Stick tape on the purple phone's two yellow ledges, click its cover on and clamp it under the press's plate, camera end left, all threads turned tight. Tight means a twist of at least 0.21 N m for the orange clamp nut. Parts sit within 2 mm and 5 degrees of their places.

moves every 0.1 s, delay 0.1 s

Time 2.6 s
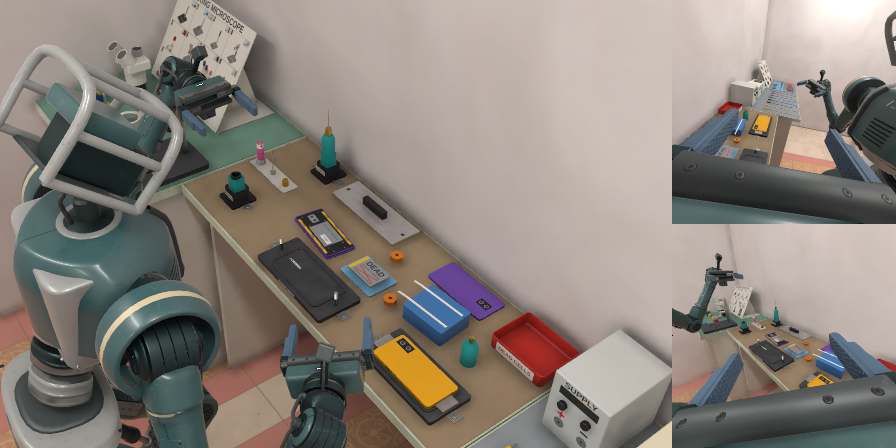C540 R499731467506507600598480495110e450788409 L448712588560507421420503440110e379768602

hold
B504502501
B515508504
B530516508
B542523512
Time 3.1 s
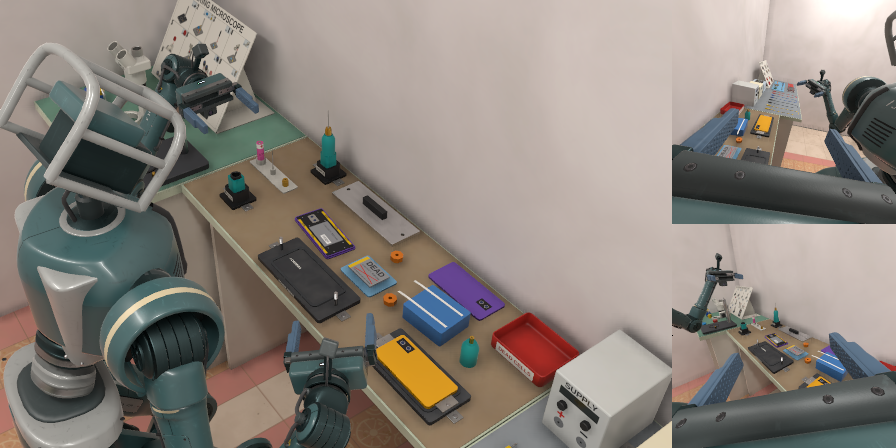C540 R502731473505507600598479496110e455788415 L450711594561507421421503439110e381768608

B548526513
B548526513
B542523511
B532517509
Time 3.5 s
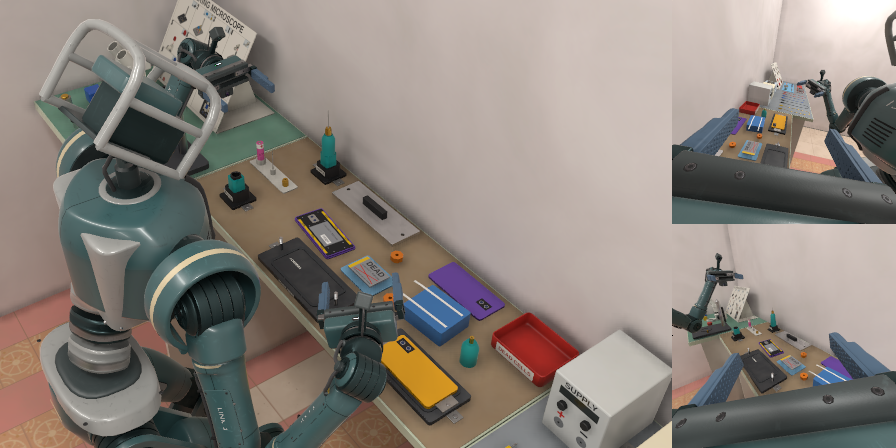C540 R514731498501507600598480500110e468788437 L457712616564506424423502436110e387768627

B517509505
hold
hold
hold
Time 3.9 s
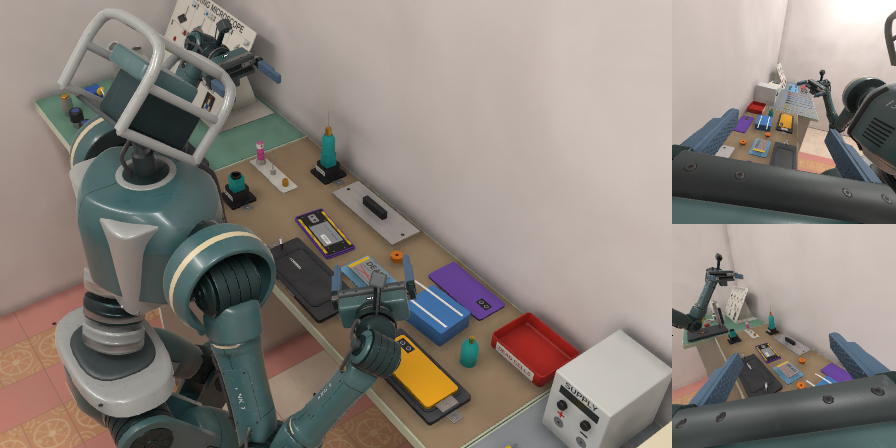C540 R516731502500507600598480501110e471788442 L458712620565507424424503435110e389768631

hold
hold
hold
L505510497502501502497
L511522494504502503491
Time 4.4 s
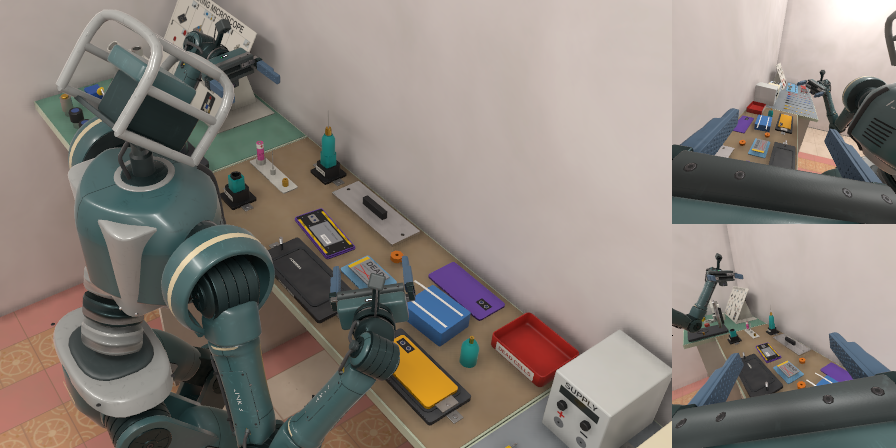C540 R516731502500507600598480501110e471788442 L458712620565507424424503435110e389768630

L517533491506503505500
L521541490507503506493
L524547489509504507500
L525550488510504508496
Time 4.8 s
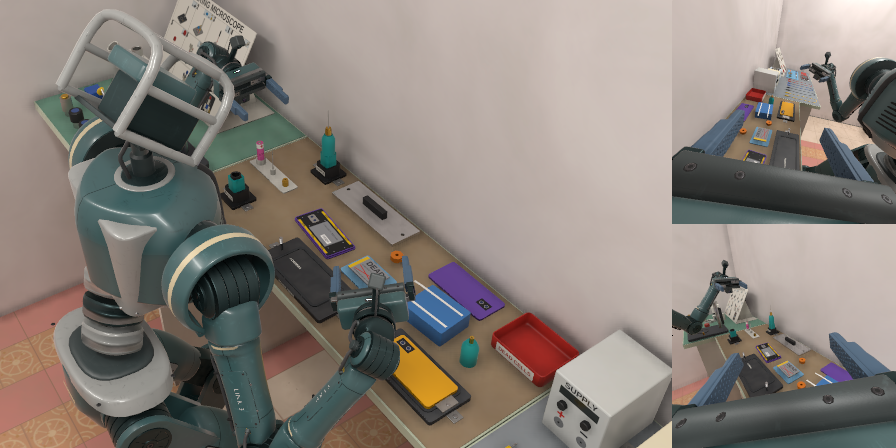C540 R516731502500507600598480501110e471788442 L466727616561519423421502439094e390771628

L526551487510504508500
L526552487510504508500e511507493
L525551488510504508500e513507493
L525550488510503507500
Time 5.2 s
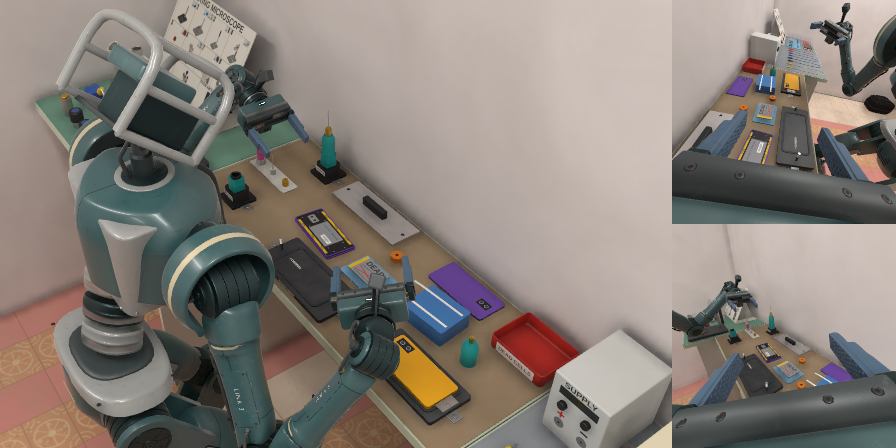C540 R516731503500507600598480501110e471788442 L477749611552537423417502444090e394773626

L526551489510503507500
L525550489510504507497
L523546490510504506500
L521541491509503505500
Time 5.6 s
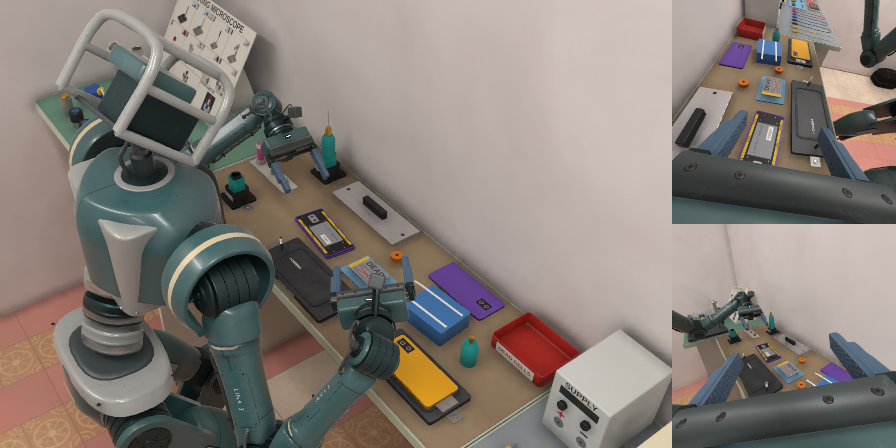C540 R516731503500507600598480501110e471788442 L488771606543552427414500450087e401775623

L516532492507502504500
L511523495505501503500
L506511498503500502500
L502504499501500501500
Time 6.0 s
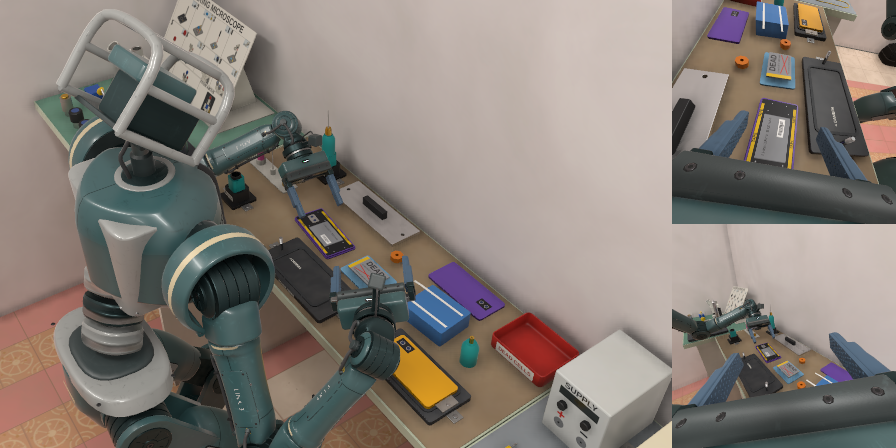C540 R516731502500507600598480501110e471788442 L494783603538561431412500452087e405775622

L500500500
hold
L500501500
L502510500e500505494
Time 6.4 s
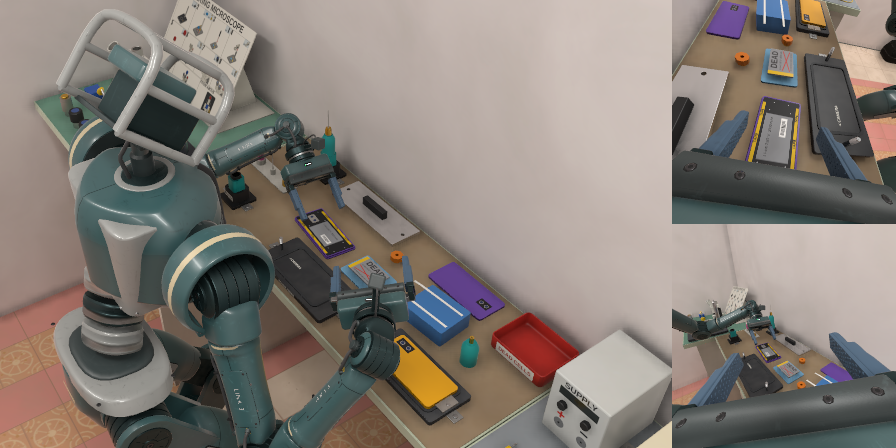C540 R516731502500507600598480501110e471788442 L494784603538562431412500452087e405775622

L503519499499499499500
L503522499
L502521500500499500500
L501519500
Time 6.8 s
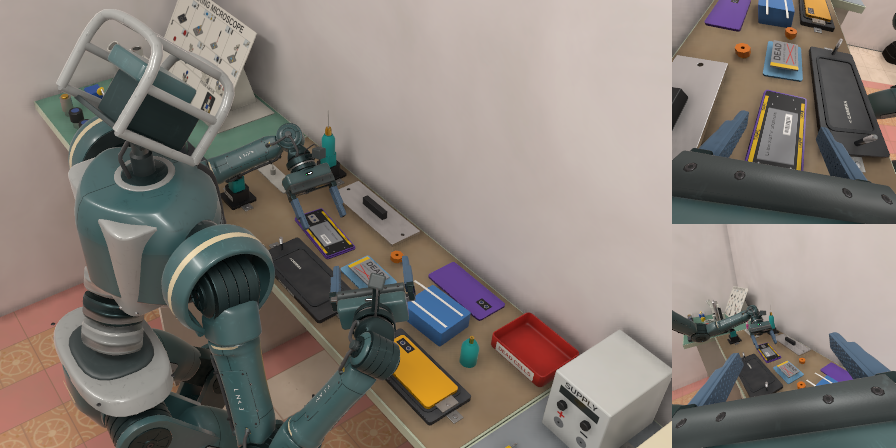C540 R516731502500507600598480501110e471788442 L496792603539561431413500451087e405778619

L500517500
L500510500
hold
hold
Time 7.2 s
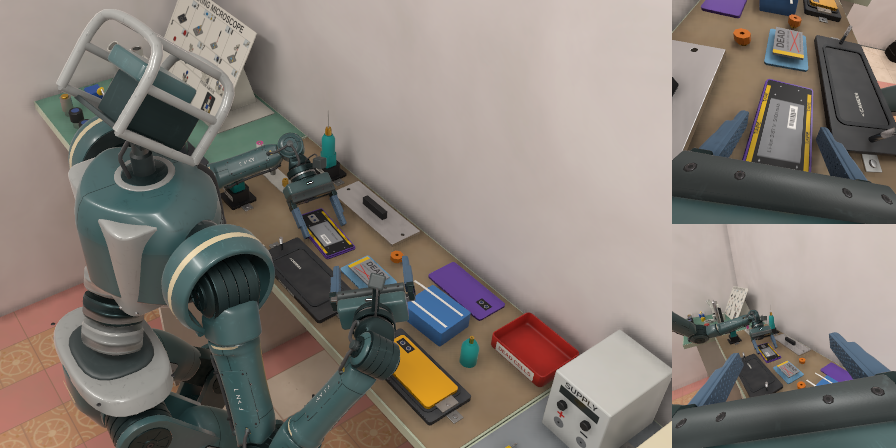C540 R516731502500507600598480501110e471788442 L496797603539561431413500451087e404779618

L499500500500500500494
hold
L500500500500500500494
L500500500500500500494
L500500500500500500494
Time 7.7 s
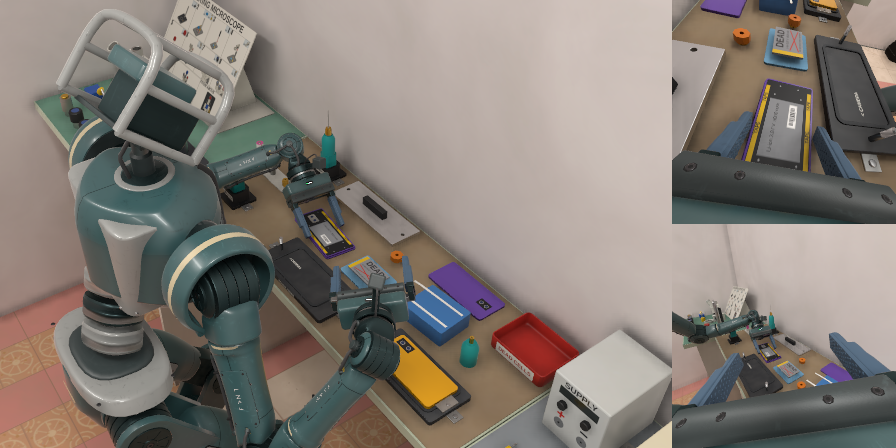C540 R516731502500507600598480501110e471788442 L496797603539561431413500451075e404779618

L500500500500500500494
hold
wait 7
L500492500
L500485500
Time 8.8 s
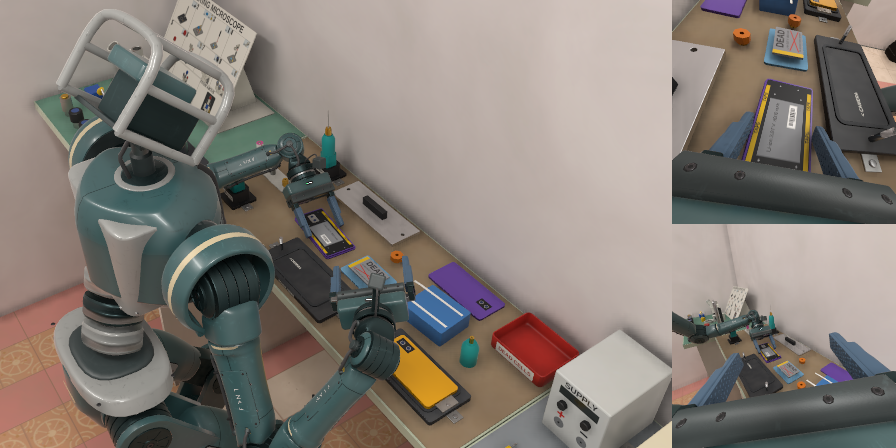C540 R516731503500507600598480501110e471788442 L495797602539561431413500451074e404779619

L500481500
L500483500
L501489501
hold
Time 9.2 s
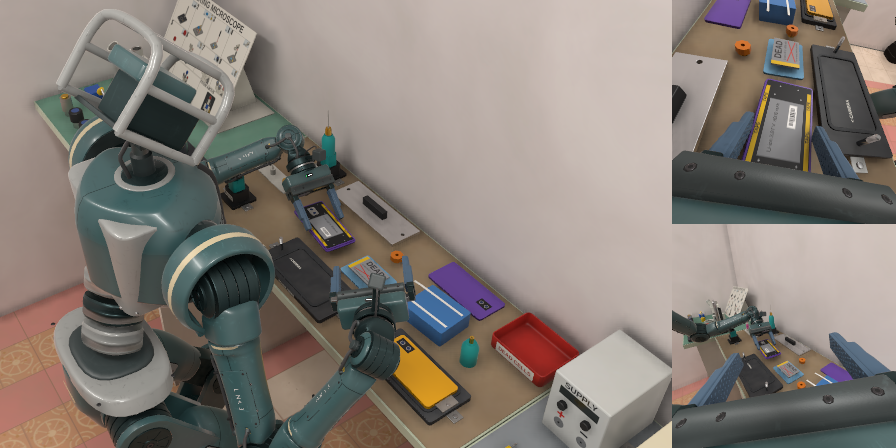C540 R516731503500507600598480501110e471788442 L496789603539561431413500451074e405777620

L500499500
hold
L500498500
L500489500
L499477498
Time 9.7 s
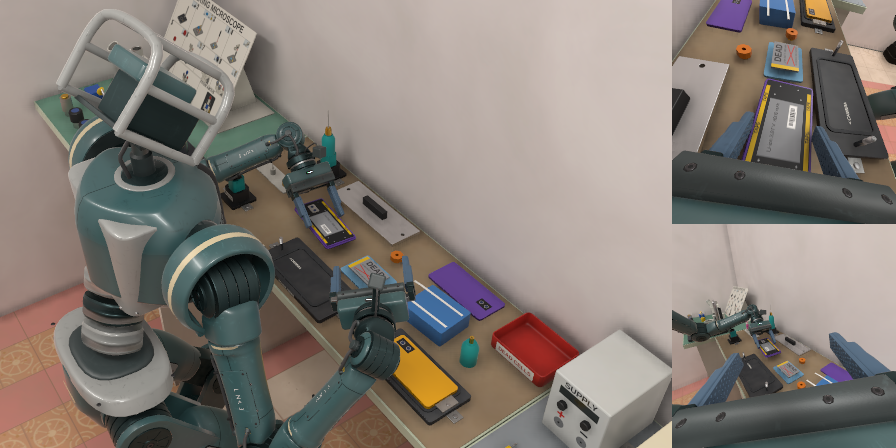C540 R516731503500507600598480501110e471788442 L496789603539561431413500451074e405776621

L497471489500499500500e503499501
L495471478500498500500
L492481464500498500500
L490490456500497500500
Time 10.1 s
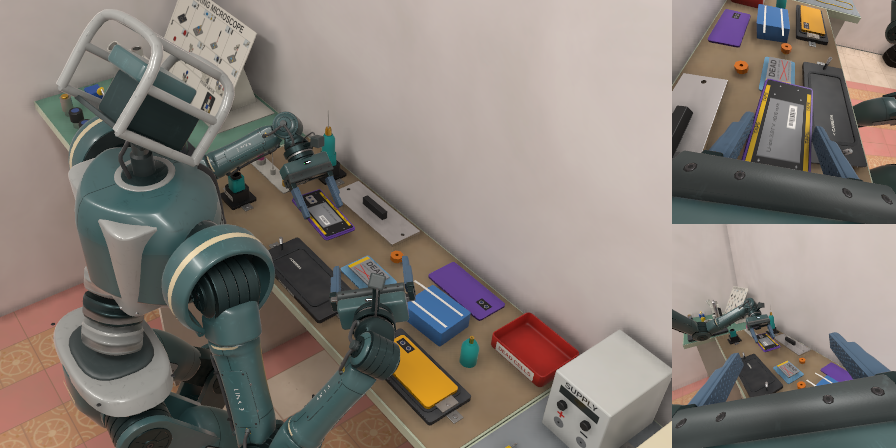C540 R516731503500507600598480501110e471788442 L494777596540561432414500449074e405777620

L489497451499496500500
L489499451499496500500
L490503454499497500500e492515481
L491506459500497500500
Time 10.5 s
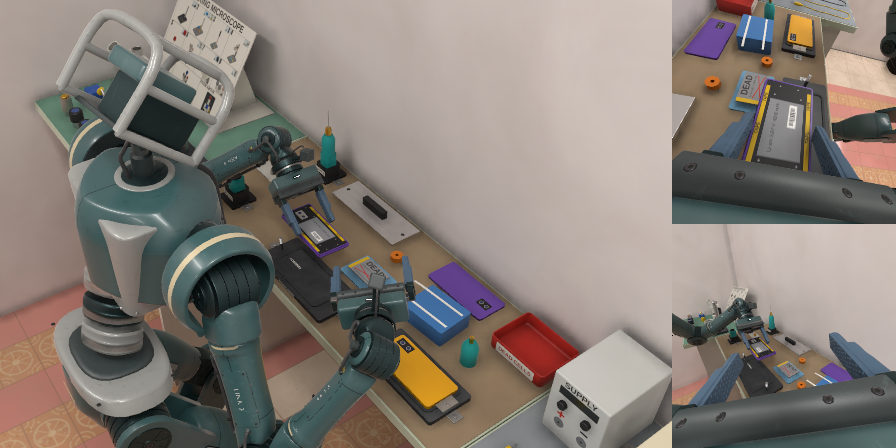C540 R516731503500507600598480501110e471788442 L489776576544561434417500444074e401783614

L493511468500498500500
L495516479
L497520490500499500500
L499522497
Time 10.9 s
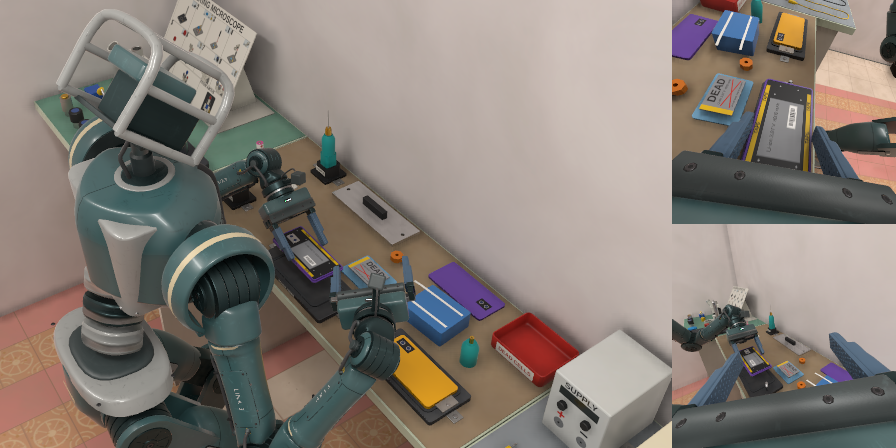C540 R516731503500507600598480501110e471788442 L487782564545561435418500442074e397787608

L500522500
L500519500
L499512500
hold
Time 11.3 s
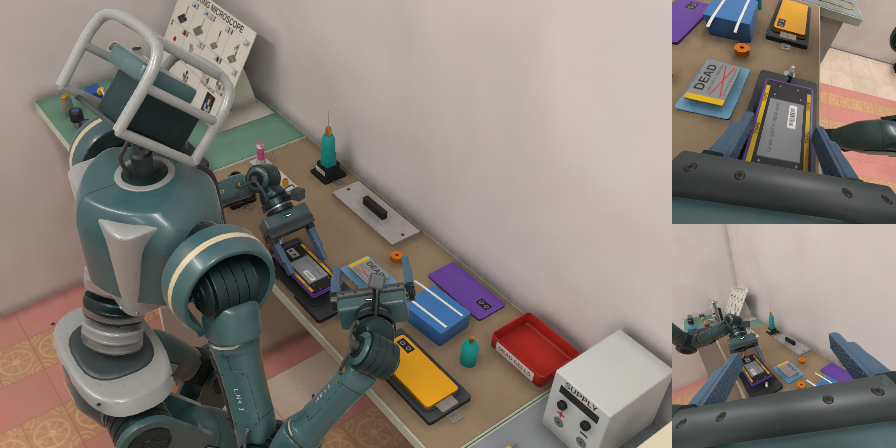C540 R516731503500507600598480501110e471788442 L487791563546562436419500442074e393788607

hold
hold
L501503500
L502506500499501499500
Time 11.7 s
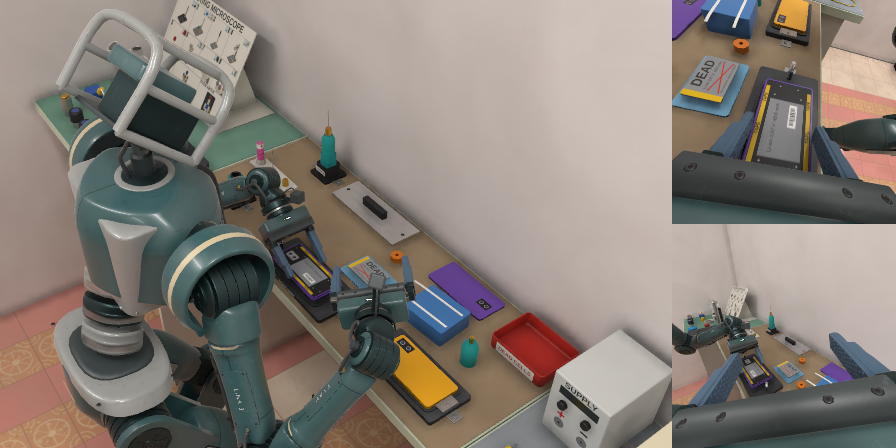C540 R516731502500507600598480501110e471788442 L487791563546562436419500442074e393788607

L502507500
L501506500
hold
hold
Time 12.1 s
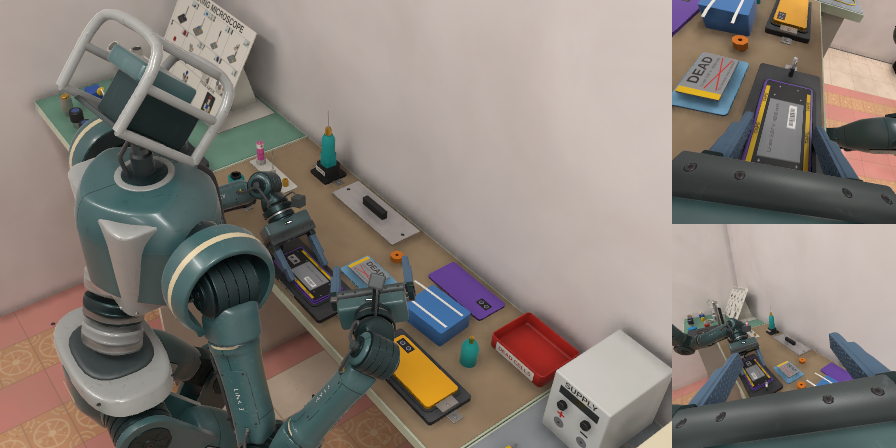C540 R516731502500507600598480501110e471788442 L487794563546561435418500442075e392788606

L500501501
hold
hold
L500501501500500501516
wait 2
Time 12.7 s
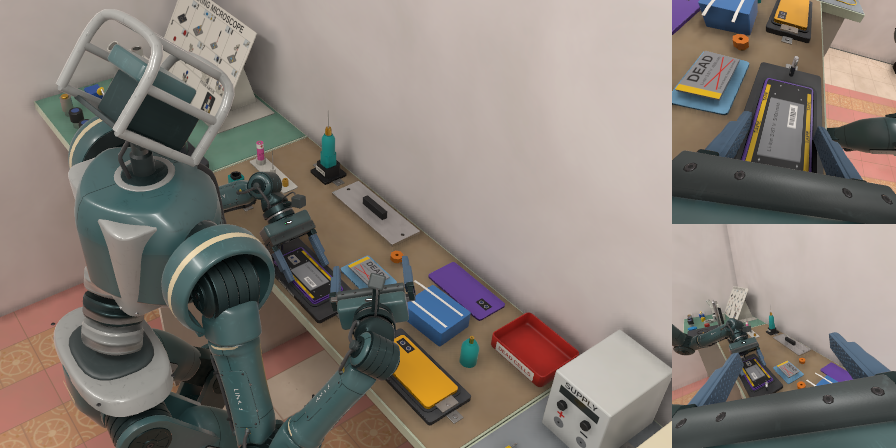C540 R516731503500507600598480501110e471788442 L487794564546561435418499442088e392788606

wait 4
L500500499
hold
L500500499
hold
hold
L500499499e500503497
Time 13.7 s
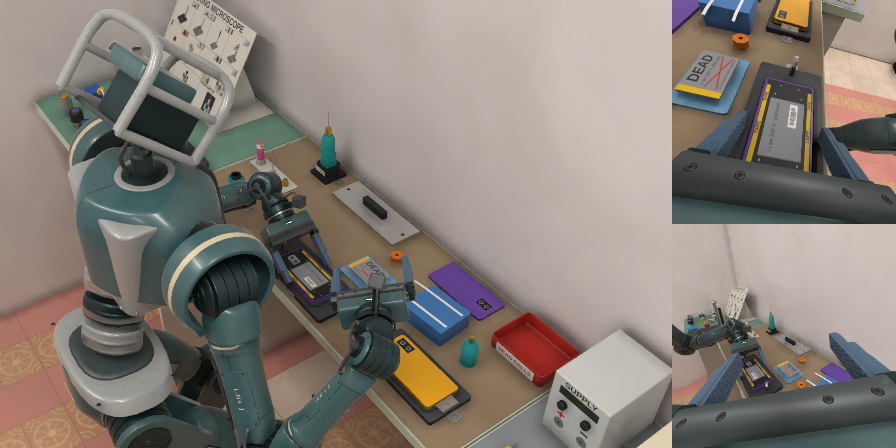C540 R516731503500507600598480501110e471788442 L487794563546561435418499442091e392788606

R500499500e504502498 Le502505498
Re508504496 Le503508501
Re512507495 Le505510503
Re515508494 L500499501e506513504
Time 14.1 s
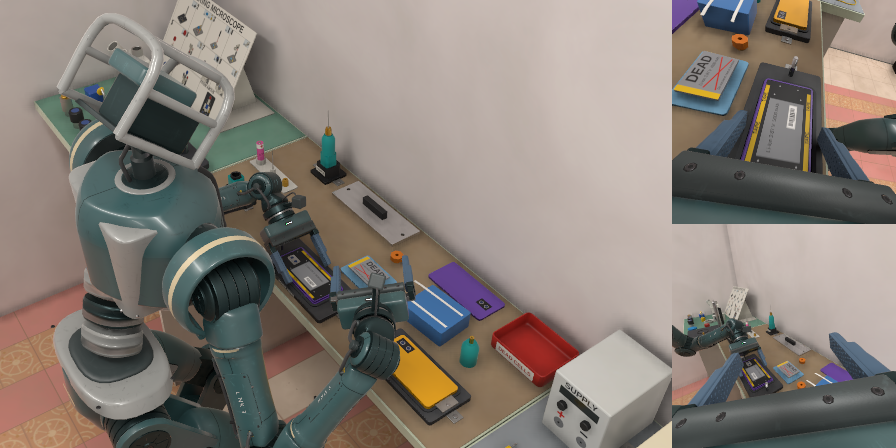C540 R516731502500507600598480501110e474789441 L487794563546561435418499442090e394791606

R500499500e517509493 Le508515504
Re518509492 Le509516505
Re518508492 Le510517505
Re517508492 Le510516505
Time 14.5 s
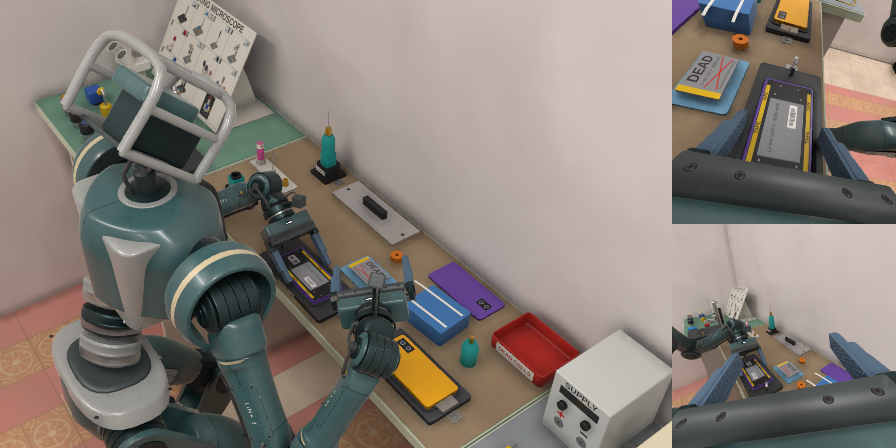C540 R516731503500507600598480501110e481793437 L487794563546561435418499442090e397798608

Re516507492 Le509515505
Re513506493 L500500500e509513504
R500500500e511505495 Le507511503
Re507504497 L500501500e505508502
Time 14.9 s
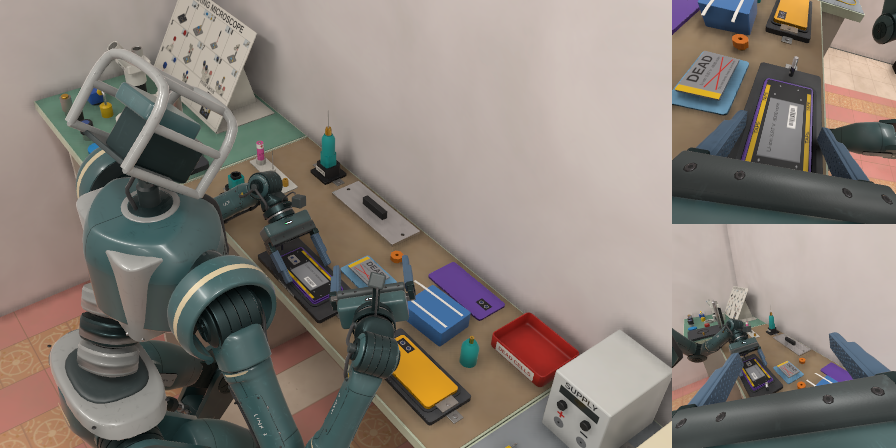C540 R516731503500507600598480501110e487795434 L487794563546561435418499442090e401804610

R500501500 Le503505501
hold
hold
hold
hold
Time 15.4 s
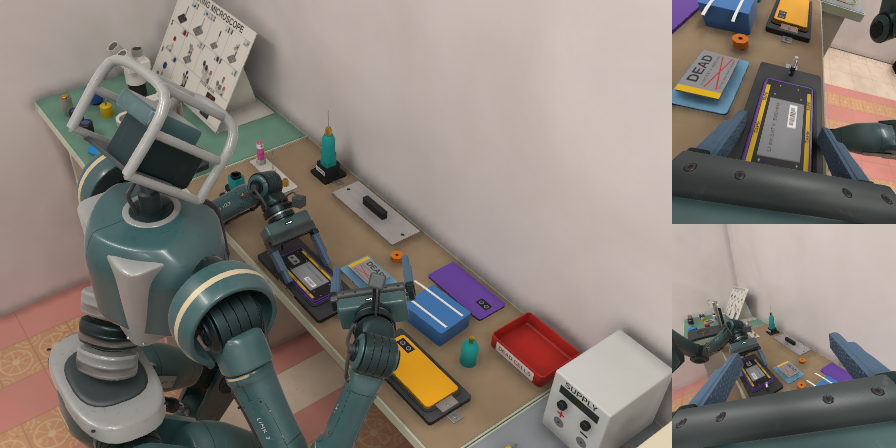C540 R516731503500507600598480501110e488796434 L487794563545561435418499442090e402805610

hold
hold
R500501500e494499503 L500501500e495496499
Re490498505 Le493492497
Re488497506 Le491490496
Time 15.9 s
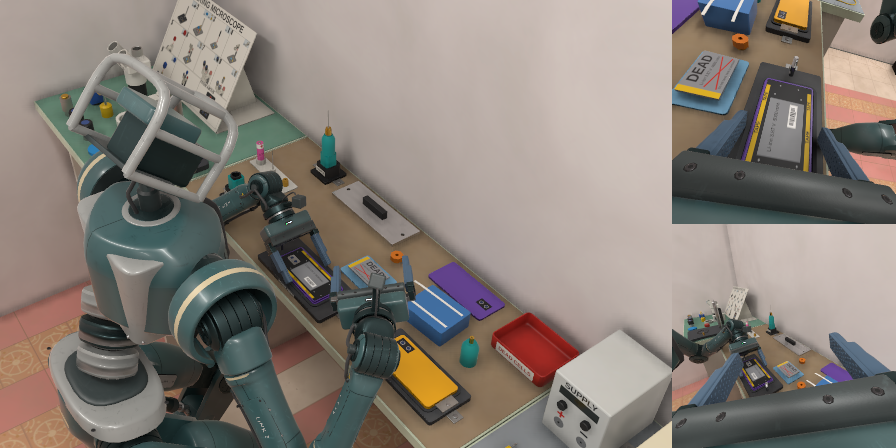C540 R516731503500507600598480501110e486795435 L487794563546561435418499442090e401803609

Re486496506 Le491488496
R500501500e484494507 L500501500e490486496
Re483493508 Le489484495
Re482492509 Le489483495
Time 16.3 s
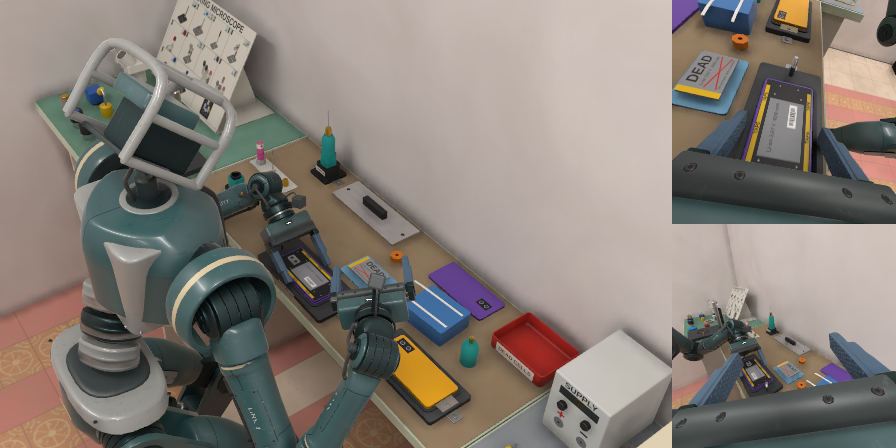C540 R516731502500507600598480501110e480793438 L487794563546561435418500442090e397797607

Re481490509 Le489482495
R500501500e480489508 Le490482495
Re481488508 L500501500501500500500e491482495
Re483488508 Le492483495
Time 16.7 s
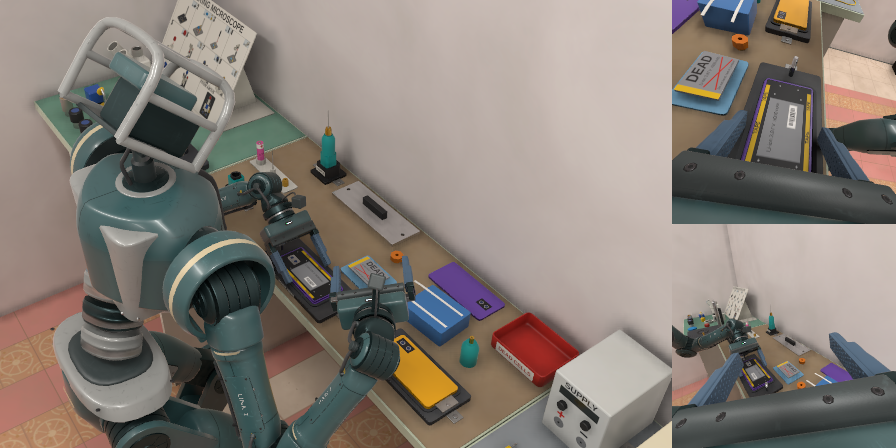C540 R516731502500507600598480501110e472788442 L487794563546561435418500442090e393789605

Re485488507 L500500500e493484495
Re487489505 Le494486496
Re489490504 Le495488497
Re492492503 Le496490498
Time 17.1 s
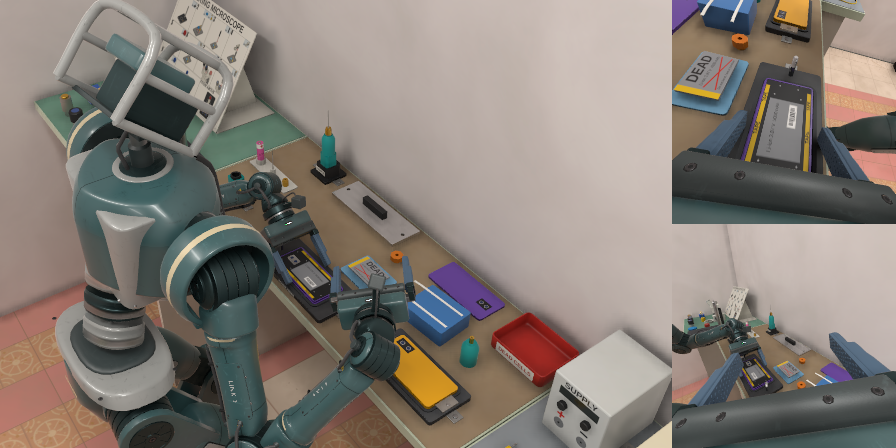C540 R516731502500507600598480501110e466784445 L487794563546561435418500442090e390783604

R500499500 L500499500
Re498497501 Le499497499
hold
hold
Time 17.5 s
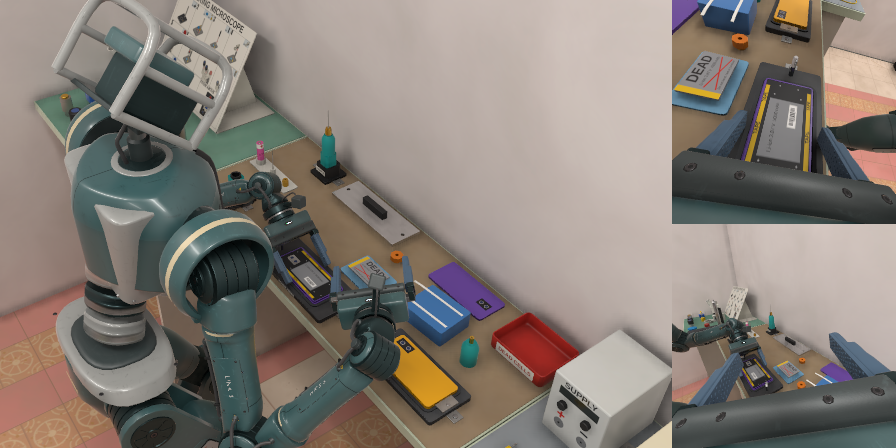C540 R516731502500507600598480501110e464782445 L487794563546561435418500442090e390782603

hold
L500500500
hold
L500494500
L500483500
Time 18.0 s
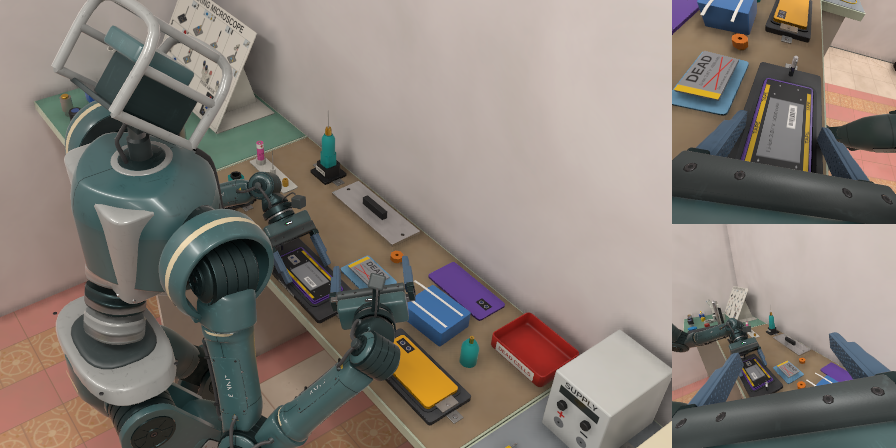C540 R516731502500507600598480501110e465782445 L487793563546561435418500442090e390782603

L500470500
L500459500
L500454501
L500453501
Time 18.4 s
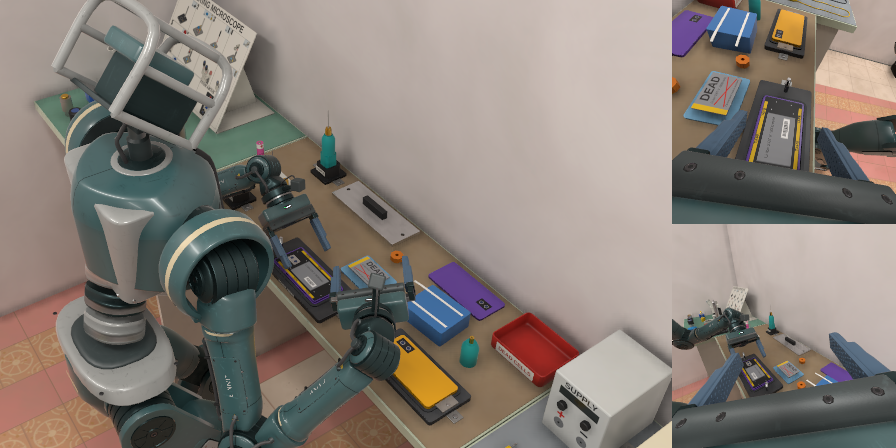C540 R516731502500507600598480501110e465782445 L487778563546561436418500442090e396779608

L500459500e522493507
L500469499
L501481500
L500491500
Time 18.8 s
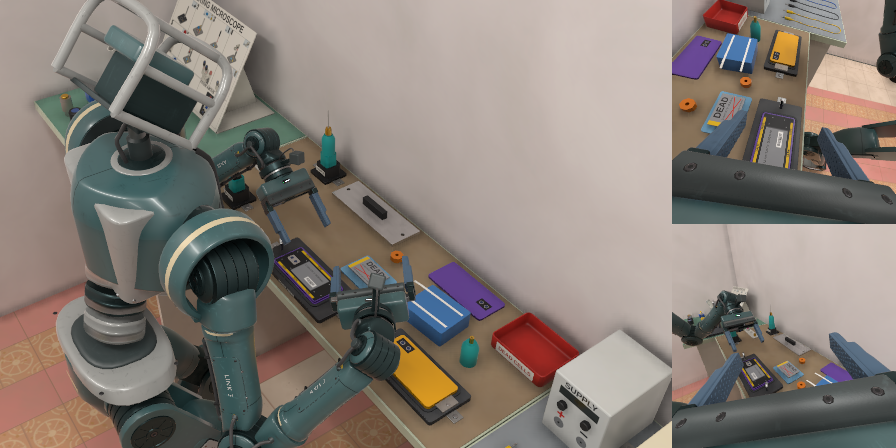C540 R516731502500507600598480501110e464782445 L487764563546561436418500442090e403776611

L500498500
hold
hold
hold
hold
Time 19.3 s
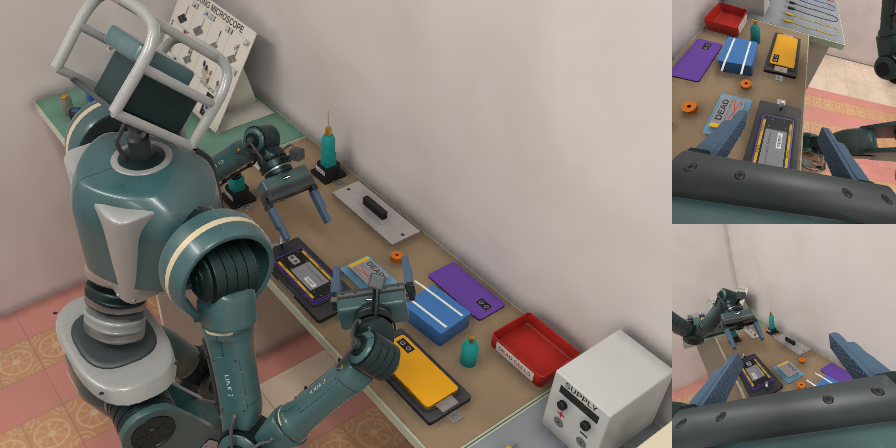C540 R516731502500507600598480501110e464782445 L487764563546561435418500442090e404776611

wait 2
L501500500
L504500500501501498500
L510500498502504495500
L516499497504508492500
L522498496505511489500
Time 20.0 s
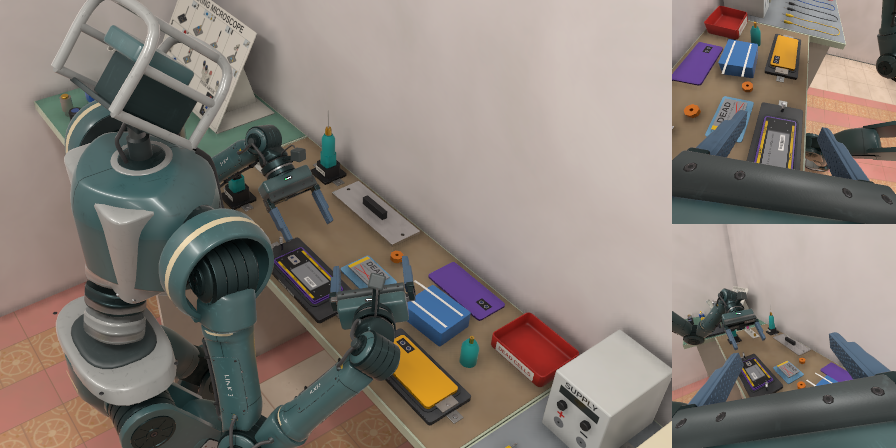C540 R516731502500507600598480501110e464782445 L490764563546560435416505446090e407776611

L528499495507513486500e522492504
L533499493509515484500e526489504
R500500500 L536499493511516482500e529486503
L539499492513517480500e531484502
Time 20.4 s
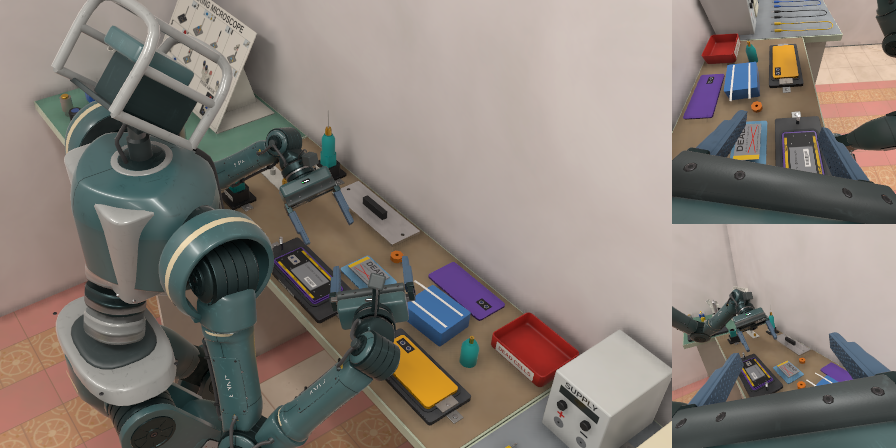C540 R516731502500507600598480501110e464782445 L502763560545558432411529466090e418771612

L540500492515518478500e531482502
L541500492516518477500e532480502
L540500494517518478500e531479501
L538501496518517479500e529477500
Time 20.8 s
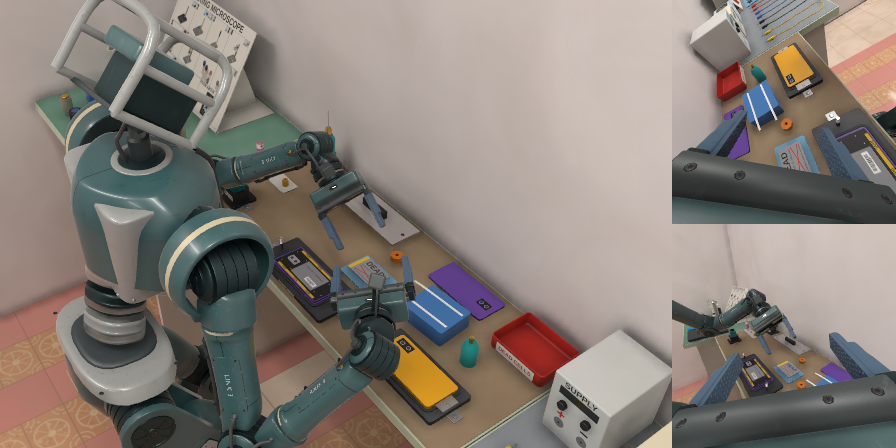C540 R516731502500507600598480501110e465782445 L519763557545559433420560499090e431763612

L536501497518516480500e526477499
L532501499517514482500e523478499
L528501501515512484500e519481499
L523500502513510487500e515484498
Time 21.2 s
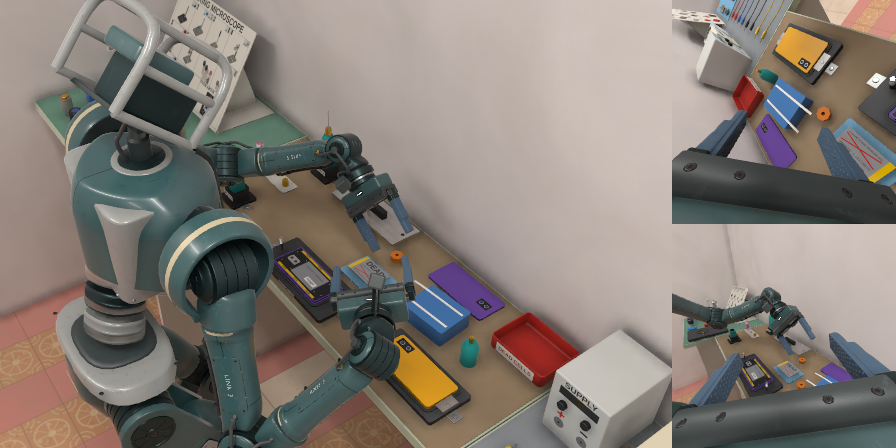C540 R516731502500507600598480501110e464782445 L534764556548562438443576532090e441753612

L518500502511508490500e512487498
L512500502508505493500e508490499
L506500502504502496500
L502500501
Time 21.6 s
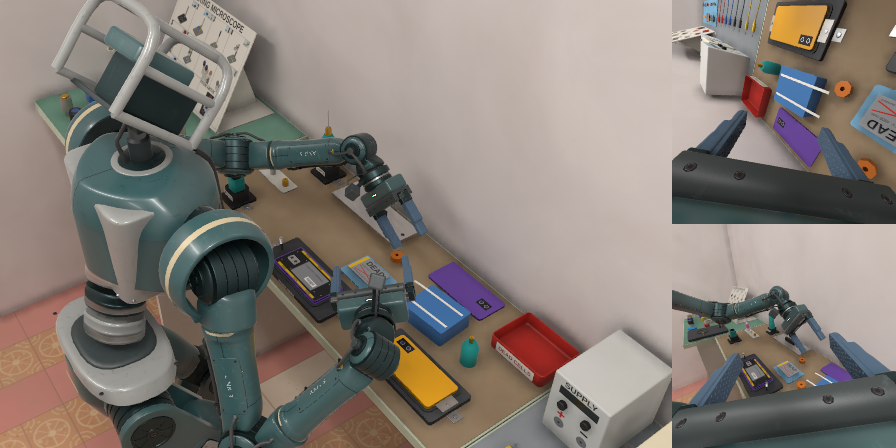C540 R516731502500507600598480501110e464782445 L541764556550564442457577548090e445749611

hold
L500500500500500500500
hold
L500499499
hold
R500499500e506504498 L500499500e502502501
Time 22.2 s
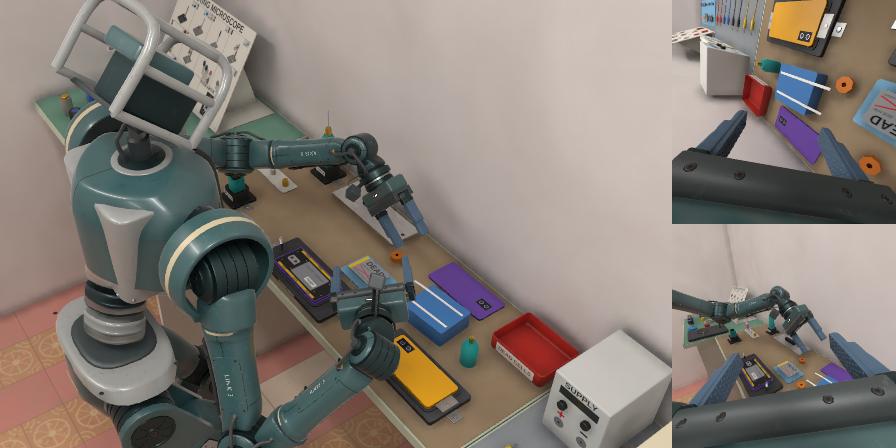C540 R516731502500507600598480501110e464782445 L541763556550564442458577548090e445749611

Re510507496 Le502505502
Re512509494 Le503507502
Re514510494 Le504508501
R500499500e516511493 Le504509501
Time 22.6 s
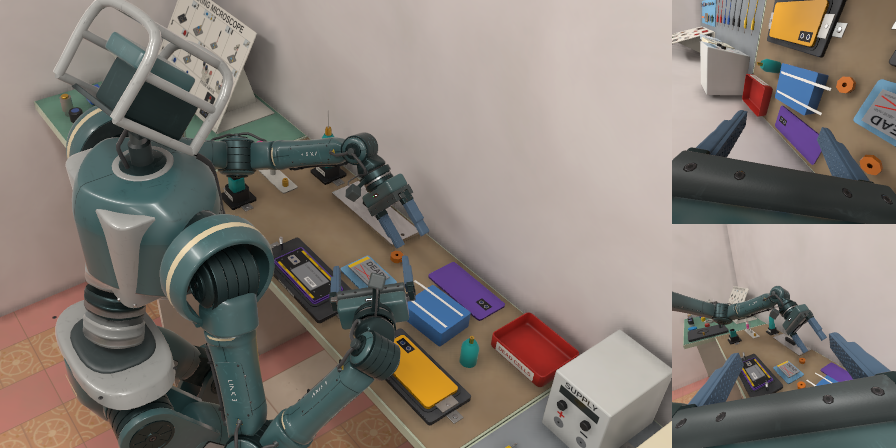C540 R516731502500507600598480501110e469786443 L541763557550564442458577548090e446752612

Re518511492 Le505509502
Re519512492 L500499500e505509502
Re519512492 Le505510501
Re519510492 Le505510501
